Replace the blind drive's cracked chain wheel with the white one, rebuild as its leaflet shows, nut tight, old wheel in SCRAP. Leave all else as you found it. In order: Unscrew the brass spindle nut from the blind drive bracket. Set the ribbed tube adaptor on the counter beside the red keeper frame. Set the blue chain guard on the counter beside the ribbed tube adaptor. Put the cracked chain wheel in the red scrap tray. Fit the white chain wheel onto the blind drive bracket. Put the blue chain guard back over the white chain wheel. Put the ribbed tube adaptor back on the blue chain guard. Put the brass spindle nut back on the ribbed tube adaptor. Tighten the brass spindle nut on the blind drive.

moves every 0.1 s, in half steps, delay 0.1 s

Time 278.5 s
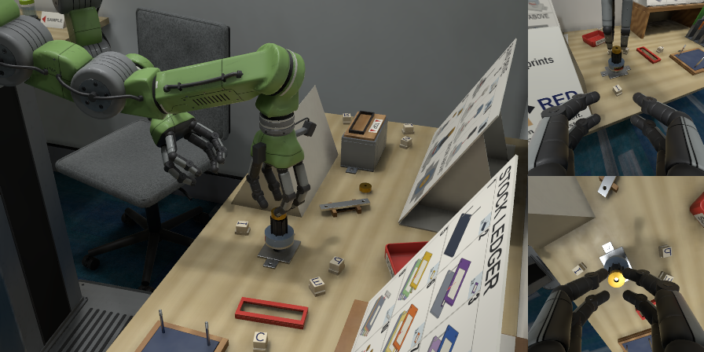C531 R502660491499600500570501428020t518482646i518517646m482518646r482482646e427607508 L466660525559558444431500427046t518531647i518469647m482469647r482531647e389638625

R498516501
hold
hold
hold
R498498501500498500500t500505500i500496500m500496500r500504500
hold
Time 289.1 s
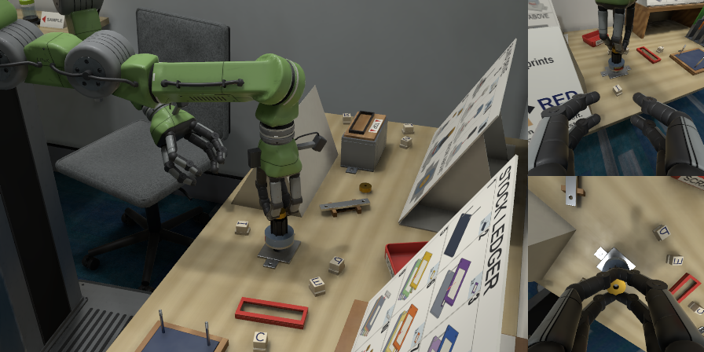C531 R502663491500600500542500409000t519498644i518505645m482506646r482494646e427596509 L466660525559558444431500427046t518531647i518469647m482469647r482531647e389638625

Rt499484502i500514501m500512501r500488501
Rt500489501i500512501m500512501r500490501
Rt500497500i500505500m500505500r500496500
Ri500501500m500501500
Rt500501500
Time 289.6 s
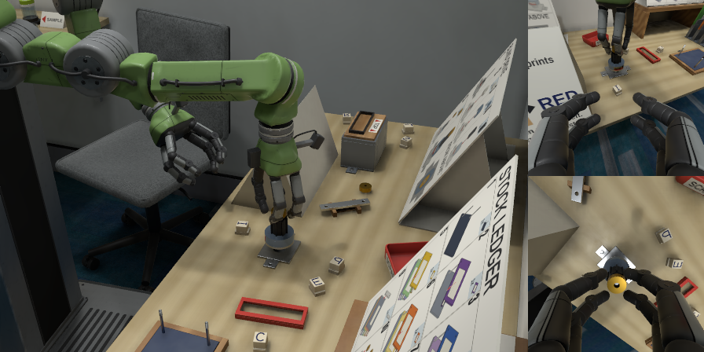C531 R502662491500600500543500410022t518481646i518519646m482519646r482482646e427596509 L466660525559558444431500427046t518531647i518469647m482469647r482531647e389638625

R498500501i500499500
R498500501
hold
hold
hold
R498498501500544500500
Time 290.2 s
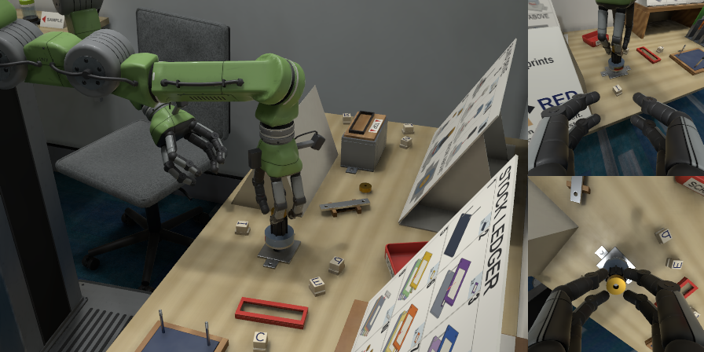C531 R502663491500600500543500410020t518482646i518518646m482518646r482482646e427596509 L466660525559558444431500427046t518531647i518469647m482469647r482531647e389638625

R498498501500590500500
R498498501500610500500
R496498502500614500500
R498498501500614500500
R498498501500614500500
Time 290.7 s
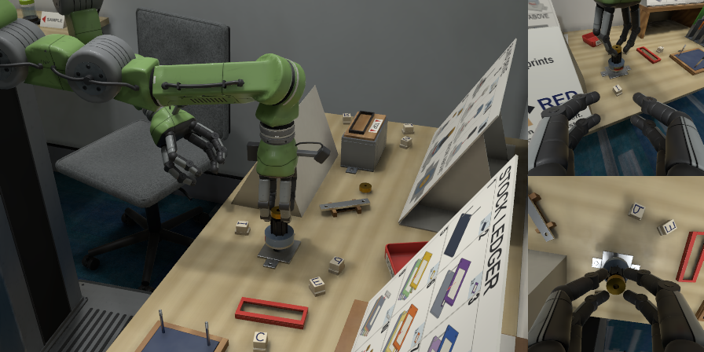C531 R502663491500600500462500408020t518482646i518518646m482518646r482482646e427600508 L466660525559558444431500427046t518531647i518469647m482469647r482531647e389638625

R498498501498614501500
R496498502498614501500
R499498503500614500500
R499498503500614500500
R498498501500614500500
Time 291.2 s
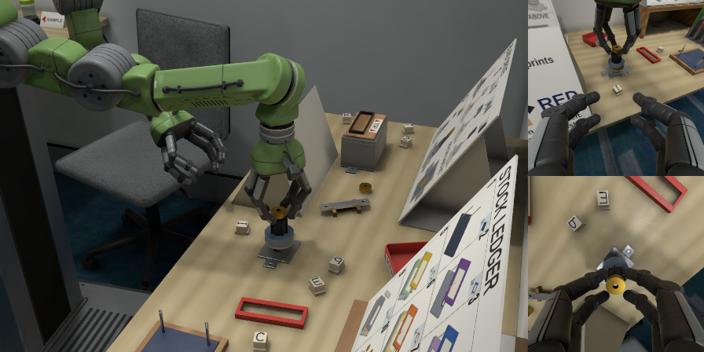C531 R502663491500600500401500486020t518482646i518518646m482518646r482482646e427603508 L466660525559558444431500427046t518531647i518469647m482469647r482531647e389638625

R496500502498614501500
R498498501498614501500
R498498501500614500500
R498498501500614500500
R496500502500614500500
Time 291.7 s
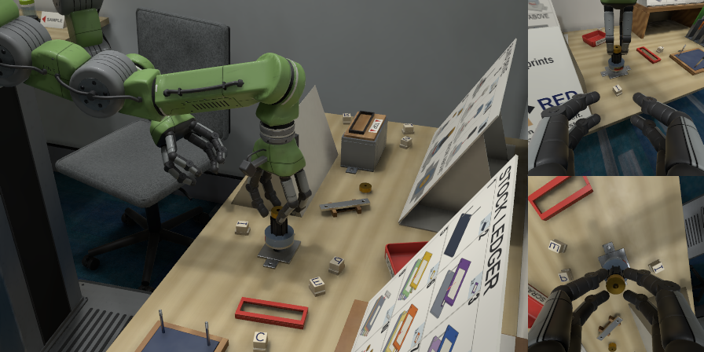C531 R502663491500600500438500579020t518482646i518518646m482518646r482482646e427606508 L466660525559558444431500427046t518531647i518469647m482469647r482531647e389638625

R498498501498614501500
R498498501498614501500
R498496501500614500500
R496498502500614500500
R498498501500614500500
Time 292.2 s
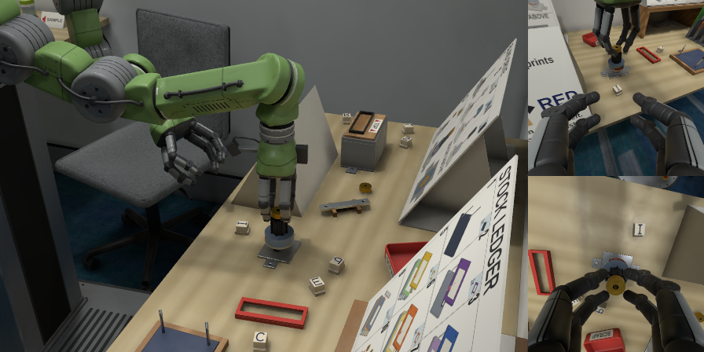C531 R502663491500600500536500593020t518482646i518518646m482518646r482482646e427609508 L466660525559558444431500427046t518531647i518469647m482469647r482531647e389638625

R498498501500614500500
R498498501500614500500
R496500502498614501500t500502500i500498500m500498500r500502500
R498498501498614501500t500504500i500496500m500496500r500504500
R496498502500614500500t500504500m500496500r500504500
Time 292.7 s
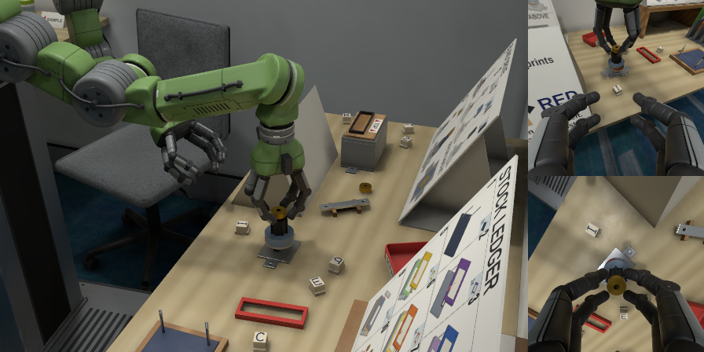C531 R502663491499600500599501515018t518483646i518517646m482517646r482483646e428610508 L466660525559558444431500427046t518531647i518469647m482469647r482531647e389638625

R498498501499614498500t500504500i500496500m500496500r500504500
R498498501499604498500t500504500i500496500m500496500r500504500
R498498501500562500500t500504500i500496500m500496500r500504500
R498498501500514500500t500504500i500496500m500496500r500504500
R498498501500460500500t500504500i500496500m500495500r500505500
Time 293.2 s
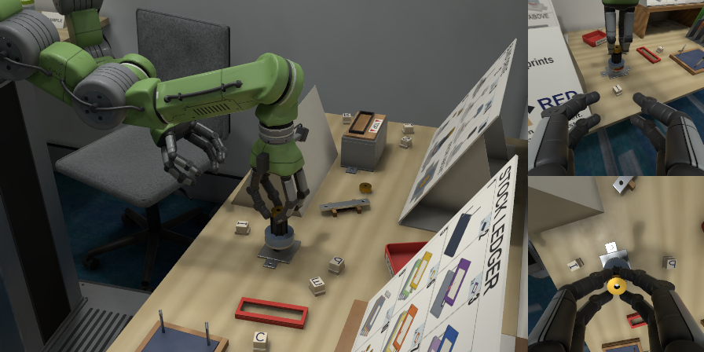C531 R502662491500600500580500441006t518490646i518512646m482511646r482489646e428611508 L466660525559558444431500427046t518531647i518469647m482469647r482531647e389638625

R496498502500418500500t500504500i500496500m500495500r500505500
R496498502500394500500t500504500i500496500m500495500r500505500
R498498501500388500500i500495500m500496500r500504500
R499498503500386500500t500502499i500495498m500496498r500504498
R497500503500386500500t500506497i500489495m500490495r500511495
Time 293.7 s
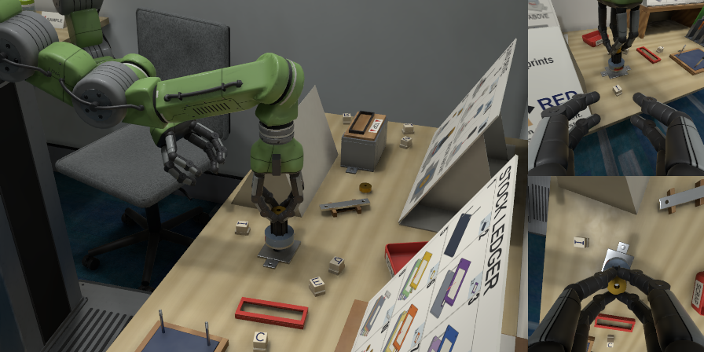C531 R502662491500600500599500516000t519494647i518509647m482506647r482493647e428610508 L466660525559558444431500427046t518531647i518469647m482469647r482531647e389638625

R497500503502386499500t500510494i500484491m500485491r500516491
R497498503502386499500m500485492
R497498503500386500500t500510495i500484492m500484492r500517491
R497496503500386500500r500517492
R497496503500384500500
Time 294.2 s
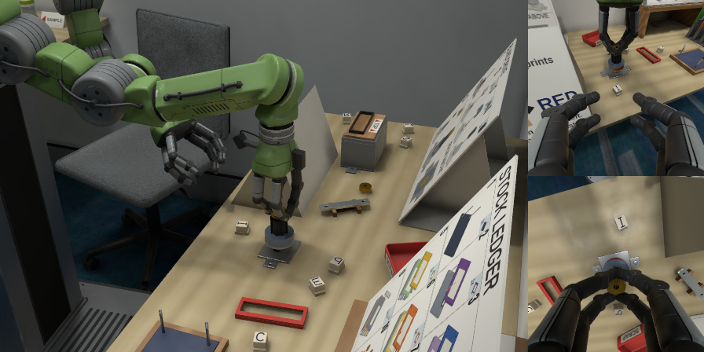C531 R502663491500600500536500593000t519496645i518507646m482505646r482494646e427609508 L466660525559558444431500427046t518531647i518469647m482469647r482531647e389638625

R496498502500384500500
R494498502500386500500
R494496502500386500500
R496498502500386500500
R496498502500386500500e502480499 Le501502497
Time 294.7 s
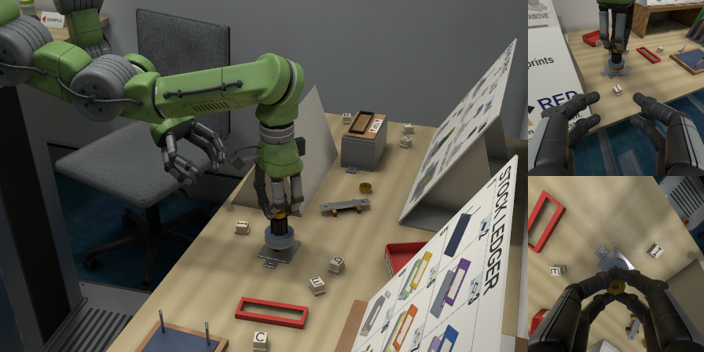C531 R502663491500600500437500578000t519498645i518504645m482505646r482493647e427607509 L466660525559558444431500427046t518531647i518469647m482469647r482531647e389638625

R496496502500386500500
R496496502500386500500
R499496503500386500500
R497498503500386500500
R497496503502384499500
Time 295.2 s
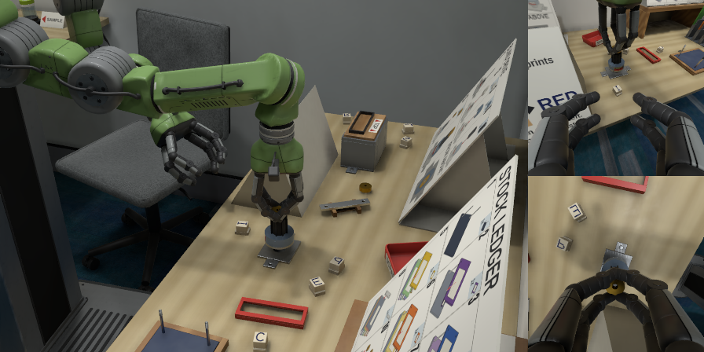C531 R502662491499600500401499485000t519498645i518505645m482505646r482493647e427602509 L466660525559558444431500427046t518531647i518469647m482469647r482531647e389638625

R497496503502386499500
R497496503500386500500
R497496503500386500500
R497498503502384499500
R495498504502386499500
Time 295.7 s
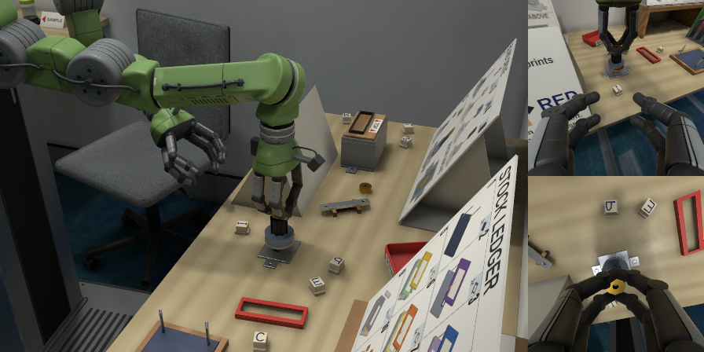C531 R502662491499600500463500407000t520499644i518505645m482505646r482493647e427599509 L466660525559558444431500427046t518531647i518469647m482469647r482531647e389638625

R494498502500390500500
R495498504500402500500t499506497i500486493r500517492
R495498504500436500500t499501499i500492496m500492496r500510495
R494496502500470500500t499491501i500503499m500504499r500498498
R496498502500490500500t499484502i500511501m500512500r500489500
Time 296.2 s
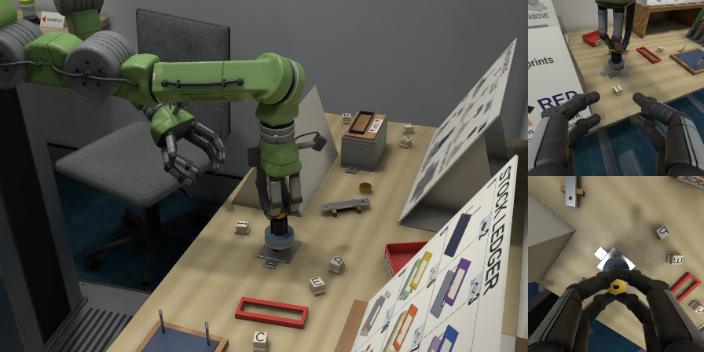C531 R502662491500600500541500409000t519499644i518506645m482506646r482494646e427596509 L466660525559558444431500427046t518531647i518469647m482469647r482531647e389638625

Rt499483503i500513502m500512501r500489501
Ri500512502m500511502
Rt500497501i500505501m500505501
R498498501500508500500i500501500m500501500r500498500
R498498501500546500500t500501500
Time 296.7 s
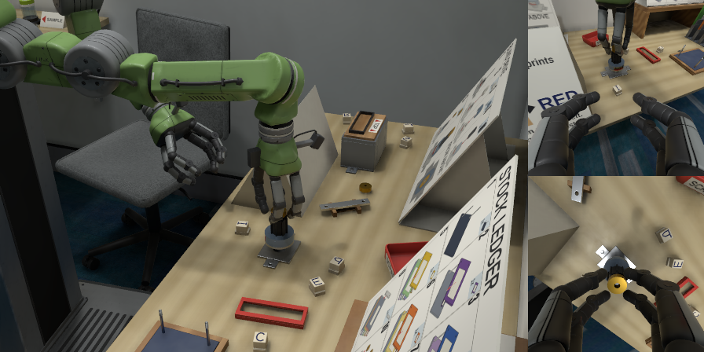C531 R502662491500600500542500409022t518481647i518519647m482519647r482483647e427596509 L466660525559558444431500427046t518531647i518469647m482469647r482531647e389638625

R498498501500588500500
R498498501500608500500i500499500
R498498501500612500500
R498498501500614500500
R498498501500616500500
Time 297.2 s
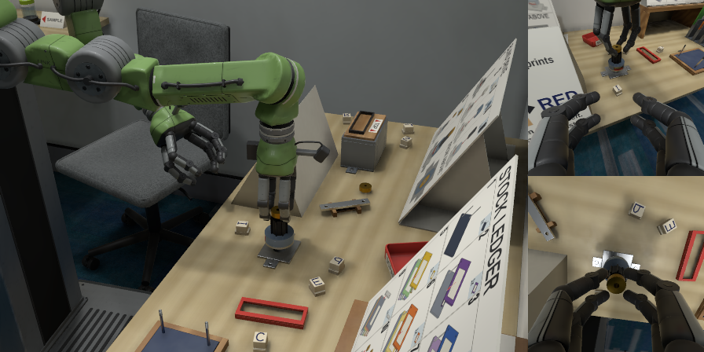C531 R502662491499600500462500408020t518482647i518518647m482518647r482482647e427600509 L466660525559558444431500427046t518531647i518469647m482469647r482531647e389638625

R498498501498614501500
R498498501498614501500
R499498503497614499500
R496498502499614498500
R496498502500614500500
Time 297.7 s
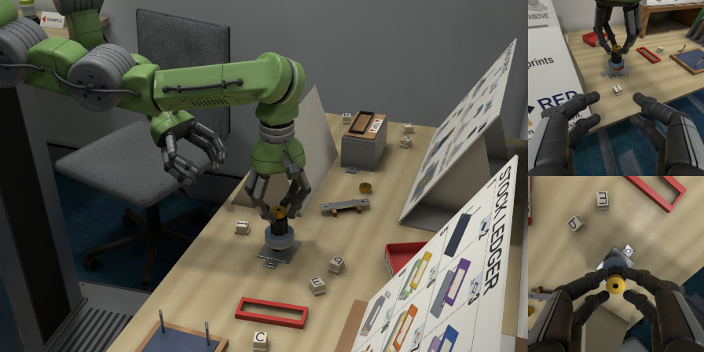C531 R502662491500600500401500487020t518482647i518518647m482518647r482482647e427604509 L466660525559558444431500427046t518531647i518469647m482469647r482531647e389638625

R498500501500614500500
R498498501500614500500
R498498501500614500500
R498498501500616500500
R498498501500616500500
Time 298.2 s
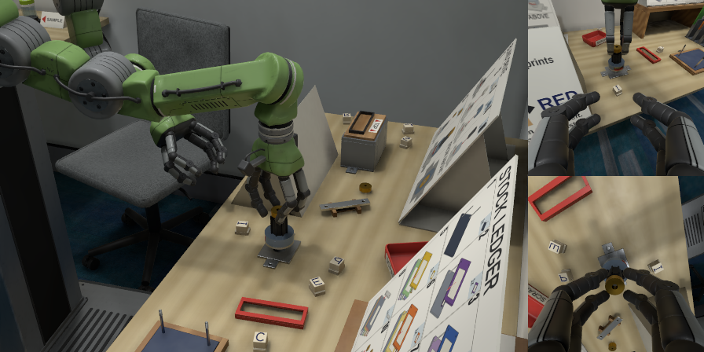C531 R502662491500600500438500579020t518482647i518518647m482518647r482482647e427607509 L466660525559558444431500427046t518531647i518469647m482469647r482531647e389638625

R498498501498614501500
R498498501500614500500
R499498503500614500500
R498500501500614500500
R498498501500614500500
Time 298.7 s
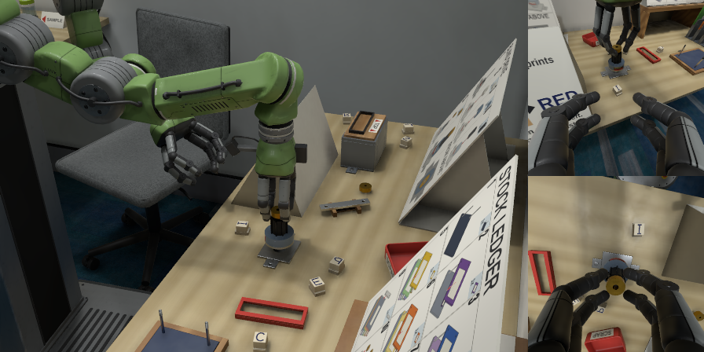C531 R502662491500600500537500593020t518482647i518518647m482518647r482482647e427609509 L466660525559558444431500427046t518531647i518469647m482469647r482531647e389638625

R498498501500614500500
R498498501500614500500
R496498502500614500500t500504500i500497500m500497500r500503500
R498498501500614500500t500506500i500494500m500495500r500505500
R498498501500614500500t500506500m500495500r500505500
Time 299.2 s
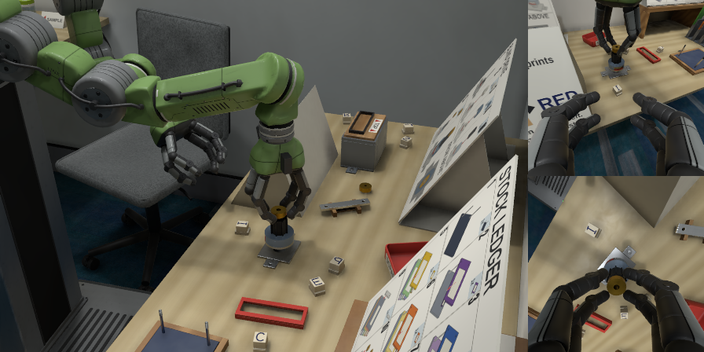C531 R502662491500600500599500514017t518484647i518517647m482517647r482483647e428610508 L466660525559558444431500427046t518531647i518469647m482469647r482531647e389638625

R498498501500612500500t500506500i500494500m500495500r500505500
R498498501500604500500t500506500i500494500m500495500r500505500
R498498501500564500500t500506500i500494500m500495500r500505500
R496498502500514500500t500505500i500494500m500495500r500505500
R496498502500458500500m500499500r500506500
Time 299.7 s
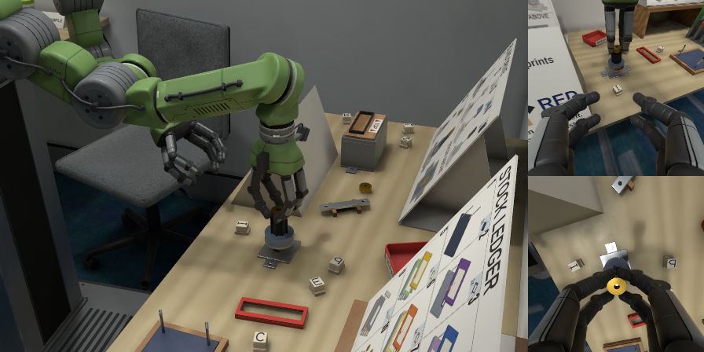C531 R502662491500600501580501439000t518493647i518509647m482510647r482490647e428611508 L466660525559558444431500427046t518531647i518469647m482469647r482531647e389638625

R498498501500418500500t500504498i500494497m500495498r500505498
R498500501500396500500t500509496i500487494m500488495r500511495
R498498501499388498500t500512494i500481491m500483492r500516492
R496498502499386498500t500513494i500480491m500483492r500516492
R497498503500386500500t500512494i500480490
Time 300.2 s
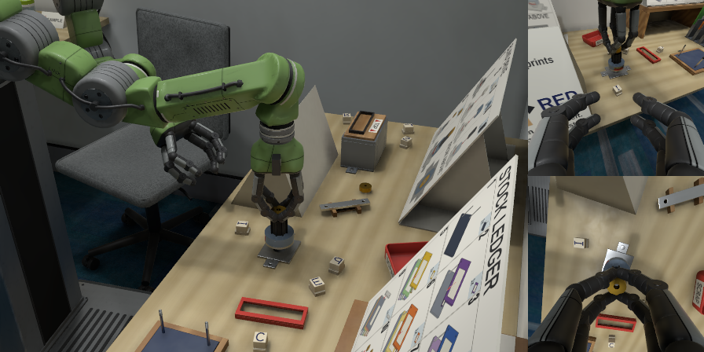C531 R502662491500600500599500515000t519496647i518507647m482506646r482494646e427610509 L466660525559558444431500427046t518531647i518469647m482469647r482531647e389638625

R497496503501386502500t500508496i500484492m500489495r500512494
R497496503500386500500t499509495i500482491m500487494r500514493
R497496503500386500500t499506497i500485493m500490496r500510495
R495496504500384500500t499509496i500482491m500487494r500514493
R495496504500384500500t499510495m500487493
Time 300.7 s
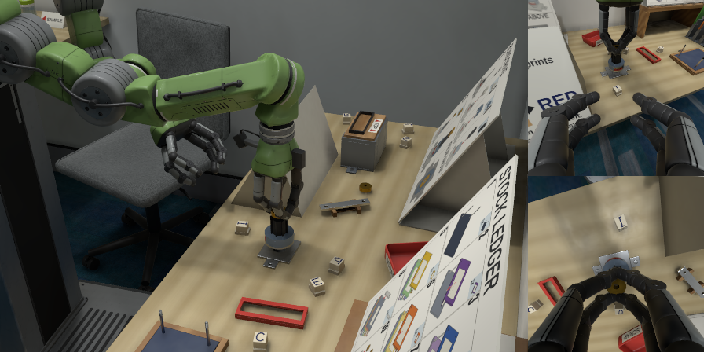C531 R502662491500600500537500593000t519499646i518505647m482503645r482496646e427609509 L466660525559558444431500427046t518531647i518469647m482469647r482531647e389638625

R494496502500386500500t499504498i500489495m500494497r500508497
R494496502500386500500t499510495i500482490m500487493r500515492
R494498502500386500500
R496498502501386502500t499503498i500491496m500496498r500507497
R496496502501386502500t499510495i500482491m500488493r500516492
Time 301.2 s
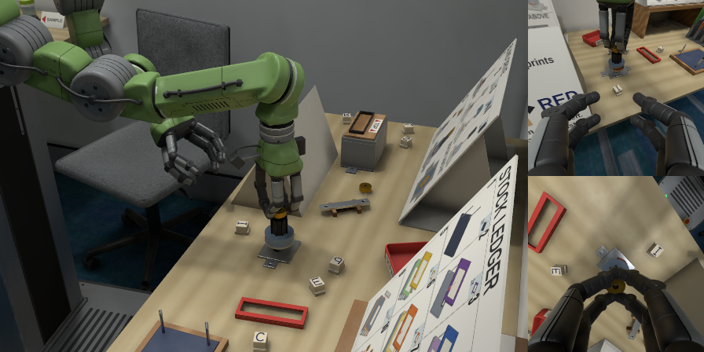C531 R502662491500600500438500578000t520499646i518505647m482502645r482495646e427606509 L466660525559558444431500427046t518531647i518469647m482469647r482531647e389638625

R496496502500384500500
R496498502502386499500e498482501 Le501502497
R496498502502386499500
R496496502500386500500
R496496502500386500500
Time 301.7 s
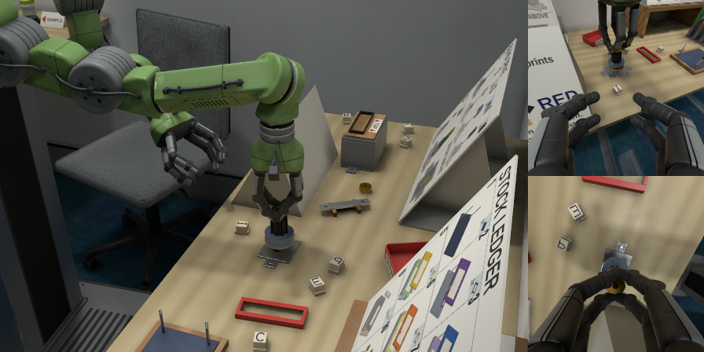C531 R502662491500600500401500486000t520499646i518505647m482502645r482494647e427603509 L466660525559558444431500427046t518531647i518469647m482469647r482531647e389639625

R496498502502386499500
R496498502502386499500
R496496502500386500500i500481490
R497498503500386500500
R497498503500386500500
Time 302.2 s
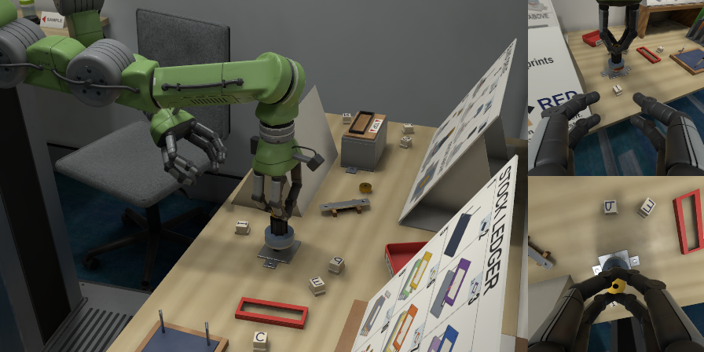C531 R502662491499600500462500408000t520500646i518506648m482502645r482494647e427599509 L466660525559558444431500427046t518531647i518469647m482469647r482531647e389639625

R496498502502390499500
R496498502502400499500i500481490m500488494
R496498502500434500500t499501498i500490493m500496497r500507495
R496496502500470500500t499486501i500506498m500512501r500491499
Rt499475502i500518500m500522502r500480501
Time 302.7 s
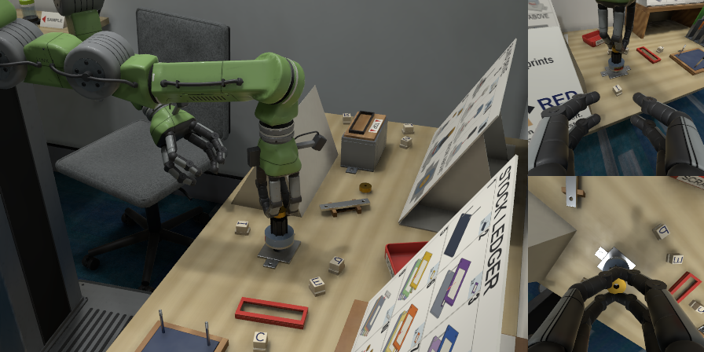C531 R502662491500600500540500408000t520499645i518506646m482503644r482496645e427597509 L466660525559558444431500427046t518531647i518469647m482469647r482531647e389639625

Rt499475502i500521501m500524503r500478502
Ri500517500m500518501
Rt500496500i500507500m500507500r500494500
R498500501500506500500i500501500m500501500
R498500501500542500500
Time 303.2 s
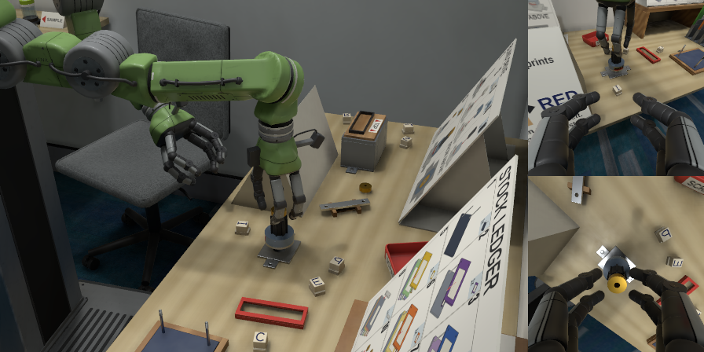C531 R502662491500600500541500409038t519473647i518527647m482527647r482474647e427597509 L466660525559558444431500427046t518531647i518469647m482469647r482531647e389639625

R498500501498582501500
R498498501498604501500m500499500
R499498503500610500500
R498498501500614500500
R498498501500614500500
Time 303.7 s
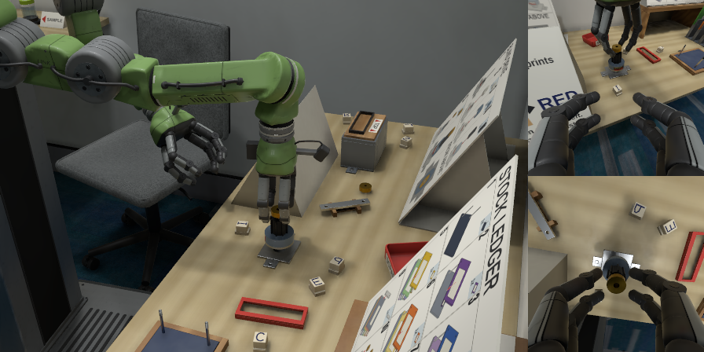C531 R502662491500600500463500407036t519474647i518526647m482526647r482474647e427600509 L466660525559558444431500427046t518531647i518469647m482469647r482531647e389639625

R498500501498614501500
R498500501498614501500
R498498501498614501500
R496498502499614498500
R496498502499614498500
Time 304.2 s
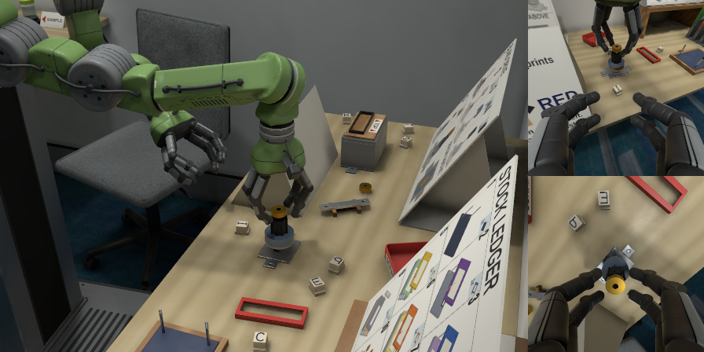C531 R502662491499600500401499485036t519474647i518526647m482526647r482474647e427604509 L466660525559558444431500427046t518531647i518469647m482469647r482531647e389639625

R498500501500614500500
R498498501500614500500
R498500501500614500500
R499500503500614500500
R498498501500614500500
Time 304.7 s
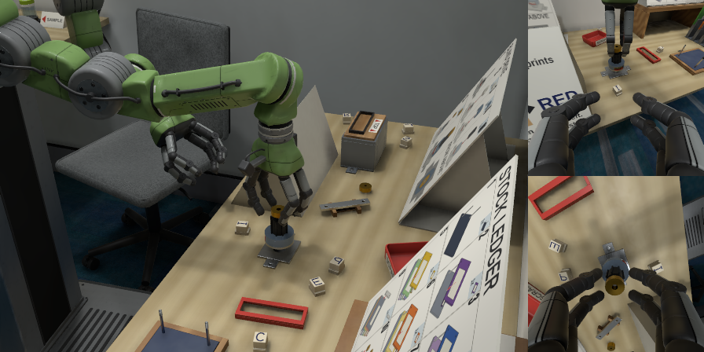C531 R502662491500600500437500578036t519474647i518526647m482526647r482474647e427607509 L466660525559558444431500427046t518531647i518469647m482469647r482531647e389639625

R498498501501614502500
R500498500501614502500
R504498498498614501500
R505500496498614501500
R503498492500614500500
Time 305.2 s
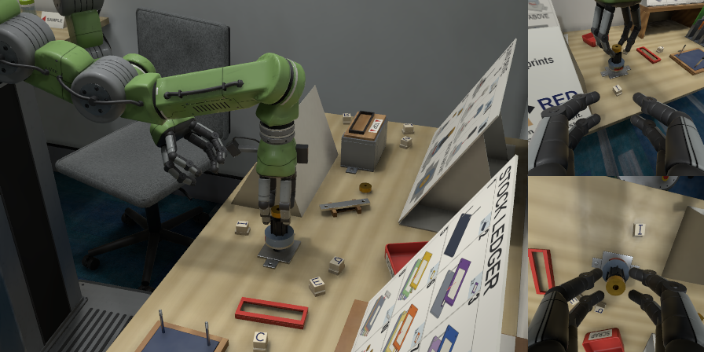C531 R503662491499600500536500593036t519474647i518526647m482526647r482474647e428608508 L466660525559558444431500427046t518531647i518469647m482469647r482531647e389639625

R500498489500614500500
R495498489500614500500
R493498488499614498500
R487500490497614499500
R484500494498614501500
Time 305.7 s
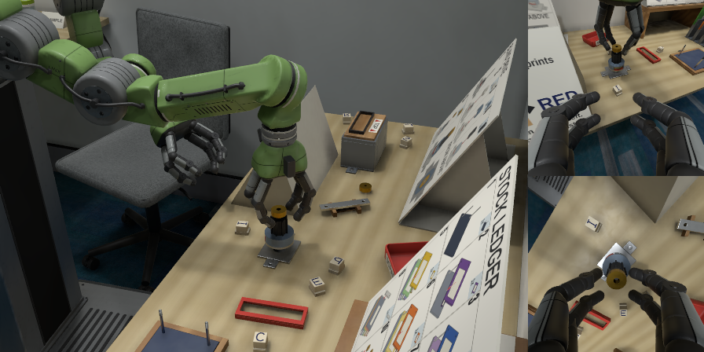C531 R502662488500600500599500516036t519474647i518526647m482526647r482474647e428610507 L466660525559558444431500427046t518531647i518469647m482469647r482531647e389639625

R484498498500610500500
R484498503500600500500t500504500i500497500m500497500r500503500
R488498503500562500500t500506500i500495500m500495500r500505500
Rt500506500i500495500m500495500r500505500
Rt500505500i500495500m500495500r500505500
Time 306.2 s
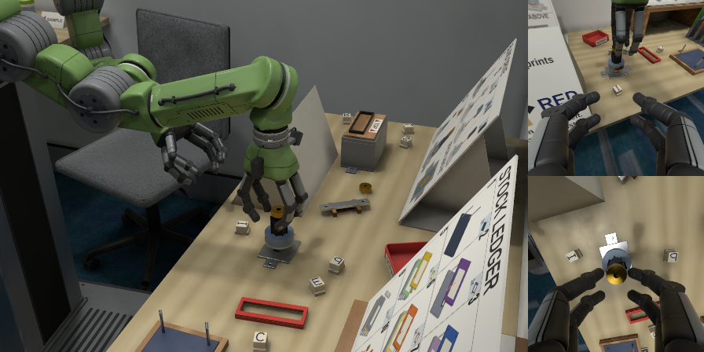C531 R499662487500600500581500442028t519479647i518523647m482523647r482477647e426612507 L466660525559558444431500427046t518531647i518469647m482469647r482531647e389639625

Rt500504499i500494499m500495499r500505499
R499498503500500500500t500512495i500482493m500483494r500517494
R499498503500496500500t500519491i500472487m500474488r500525488
R502498499500474500500t500517492i500475489m500481491r500519491
R506498498500446500500t500513495i500480492m500495498r500505498
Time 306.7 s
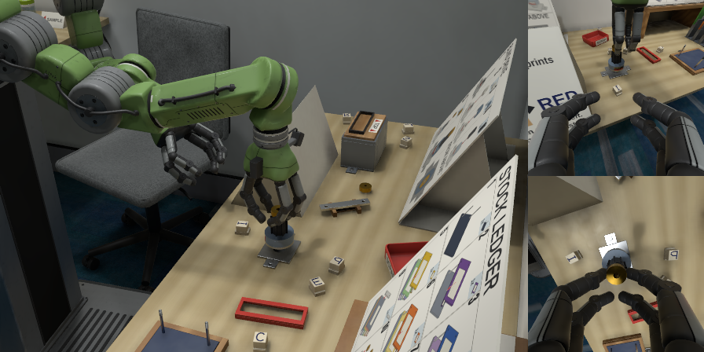C531 R499663487499600500583501444021t519483646i518520646m482505641r482494641e426612507 L466660525559558444431500427046t518531647i518469647m482469647r482531647e389639625

R510498498500418500500t500510496i500483494m500499500r500501500
R513498499500398500500t500509497i500486495m500501501r500499501
R514498503502388499500t500508497i500488496m500502501r500498501
R516498506502386499500t500507497i500489496m500503501r500497501
R513498510500386500500t500506498i500490497m500503501r500497501
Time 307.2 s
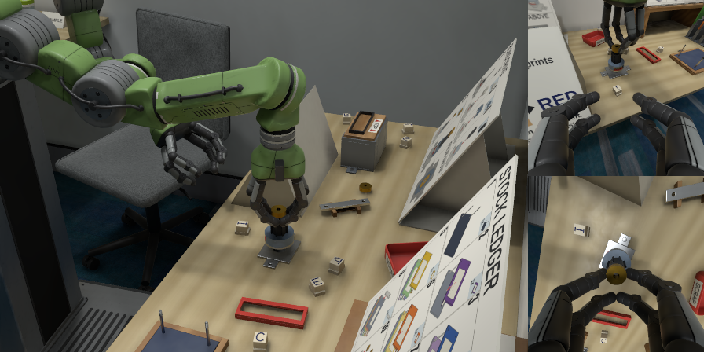C531 R503663487499600500597501524022t519482646i518520646m482508642r482492642e429607506 L466660525559558444431500427046t518531647i518469647m482469647r482531647e389639625

R512498512499384498500i500491497m500503501r500497501
R509498516502384499500t500509497i500487496m500499500r500501500
R505498517500386500500t500511496i500485495m500496498r500504498
R501498519500386500500m500495498r500505498
R498498520500386500500t500513496i500484495m500495499r500505499
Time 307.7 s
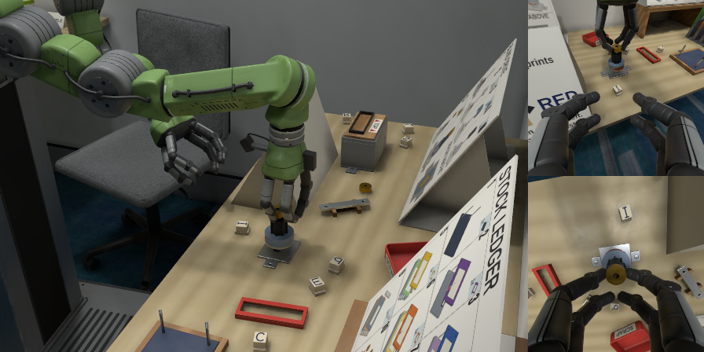C531 R507663490500600500528500596022t519482646i518519646m482508642r482492642e431604508 L466660525559558444431500427046t518531647i518469647m482469647r482531647e389639625

R495498519500386500500t500511496i500485495m500498500r500502500
R491498519502386499500t500510497i500487496m500500501r500500501
R488498518502386499500t500508498i500490497m500503501r500497501
R485500515500386500500t500507498i500493498m500505501r500495501
R481500512500386500500t500506499i500495499m500506502r500494502
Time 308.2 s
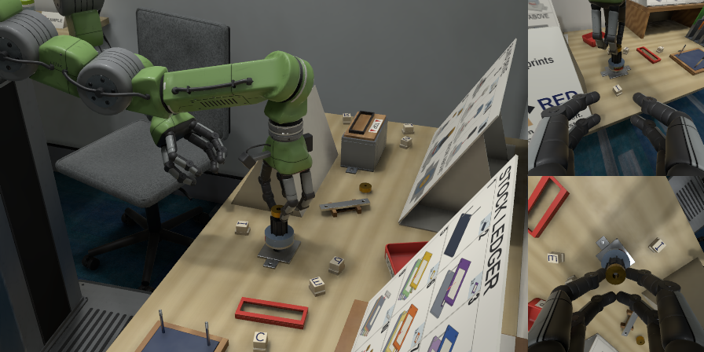C531 R506662494500600500431500572022t519481647i518519646m482508643r482491643e429605510 L466660525559558444431500427046t518531647i518469647m482469647r482531647e389639625

R480500510501386502500t500505499i500496499m500506502r500494502
R481500506501386502500t500504499i500497499m500505502r500495502
R479500502500386500500i500498499
R480500498500386500500m500503501r500497501
R481500495500386500500
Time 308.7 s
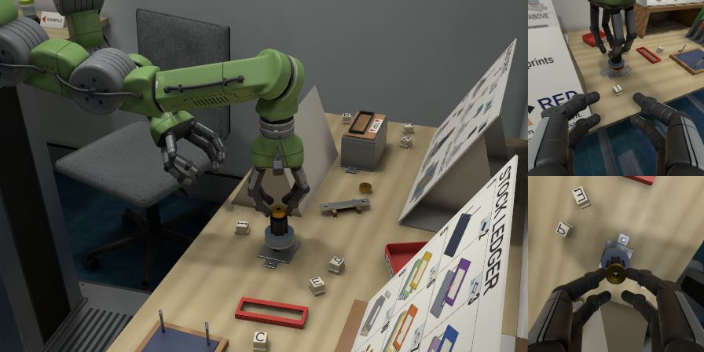C531 R501662496500600500403500477023t519481647i518520647m482516646r482484646e425605511 L466660525559558444431500427046t518531647i518469647m482469647r482531647e389639625

R483500490500386500500
R484500487500386500500t500505498i500495499m500499499r500501499
R487500486501386502500t500506498i500493498m500497499r500504499
R491500484501390502500i500492498m500495499r500505499e499476492 Le501502497
R495498487500408500500t499508497i500488497m500493498r500507498
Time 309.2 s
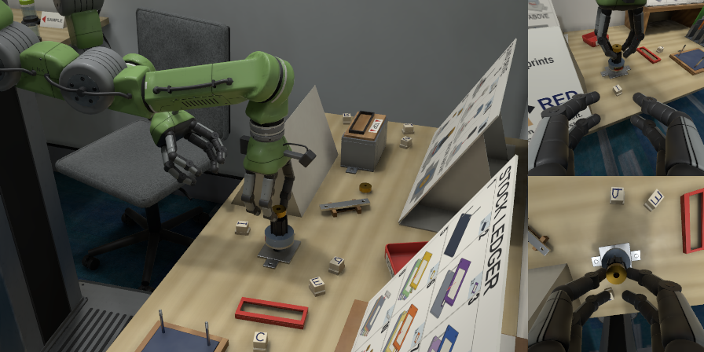C531 R498662493500600500471500404022t519482647i518520647m482515645r482485645e423602510 L466660525559558444431500427046t518531647i518469647m482469647r482531647e389639625

R496498491500430500500i500489497m500495498r500504498
R498498494500460500500t500506498i500491497m500499499r500500499
Rt500505499i500493498m500503501r500497501
Rt500504499i500495499m500505502r500495502
Rt500504499
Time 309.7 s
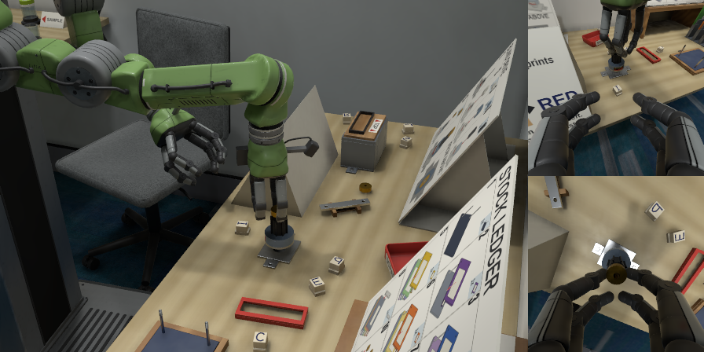C531 R498662491500600500514500401022t518482647i518520647m482512644r482488644e422601509 L466660525559558444431500427046t518531647i518469647m482469647r482531647e389639625

R498500501t500503499i500496499m500504501r500497501
Ri500496499r500497501
R498488501t500502499i500497499m500503501
R498468501t500504499i500495499m500501500r500499500
R498452501t500505498i500493498m500497499r500503499
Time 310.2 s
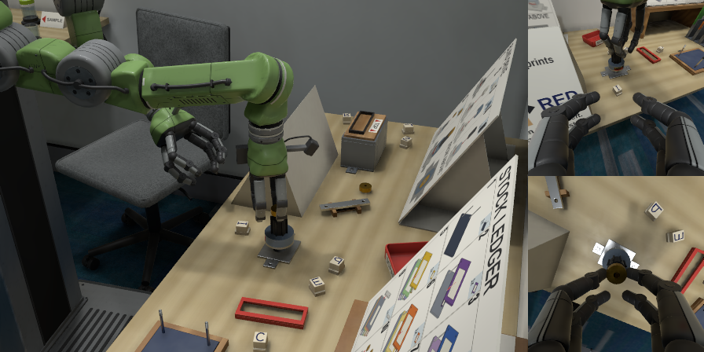C531 R498660491500600500514500401023t518482647i518521647m482517646r482483646e422600509 L466660525559558444431500427046t518531647i518469647m482469647r482531647e389639625

R497444499t500507498i500490497m500495498r500505498
R496442500
R495442498m500497499r500503499
R492444492t500505498i500491497m500499500r500501500 L508496492
R491446489500500500500t500504499i500493498m500502501r500498501 L525490477
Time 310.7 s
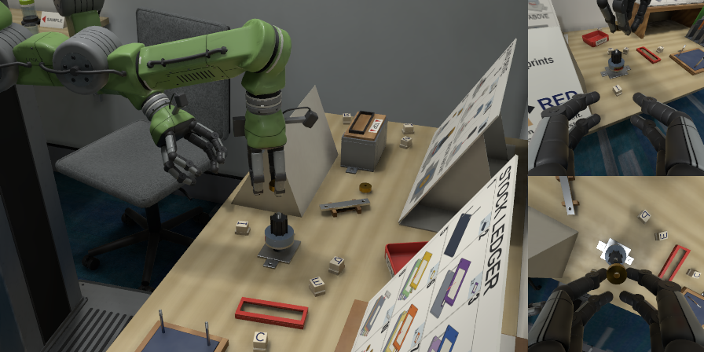C531 R497645490500600500513500401022t518482647i518520647m482512644r482488644e422593509 L466660525559558444431500427046t518531647i518469647m482469647r482531647e389639624

R486446482495504493500i499494498m500503501r500497501 L545482457
R477444475487510486500t500503499i499495499m500503501r500496501 L559474440
R466446465483514479500i499496499m500503501r500497501 L568470430
R457452455480516474500t500503499i499496499 L572470429
R451460447479516472500i499496499r500498501 L570472429
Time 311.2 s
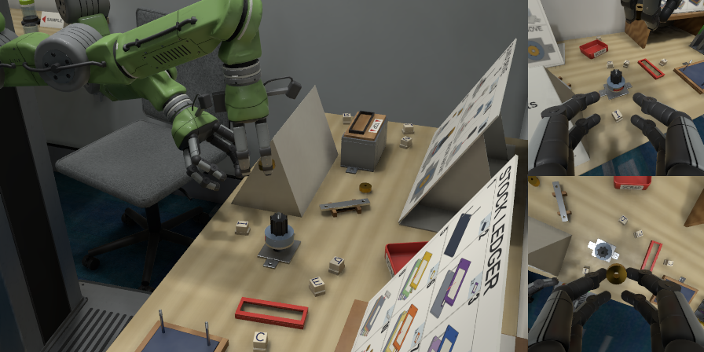C531 R491632481515598488503488401023t518482647i518521647m482516646r482484646e411595509 L483654509559558444431500427046t518531647i518469647m482469647r482531647e402638605

R451462445481516471500i499496499r500499500 L571474431
R453462444481516471500i499495499 L564492441
R453464444481516471500i499495499 L547520456
R451464445482516468500t500504499i499494498m500499500r500501500 L527540476
R449462446484516468500i499494498r500502500 L510548492
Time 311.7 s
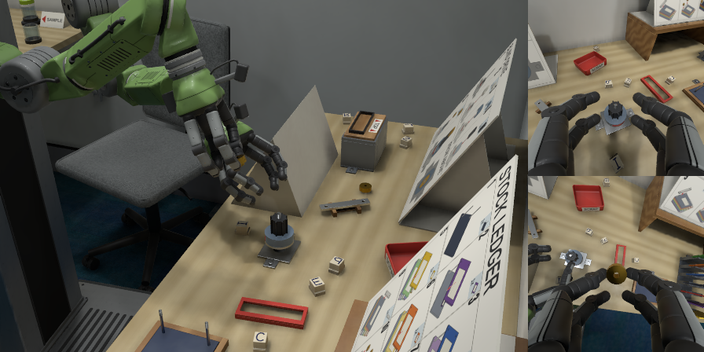C531 R479622465538587470484474405023t518482647i518521647m482516646r482483646e393605511 L498655495559558444431500427046t518531647i518469647m482469647r482531647e414632591

R450462447484514468500i499494498 L498538501
R451464447484514468500i499495499r500501500 L497518503
R453466446486514467500t500503499i499496499m500501500r500499500
R455466445486512467500i499496499 L499500503
R458468452487510469500i499496499m500502500r500498500
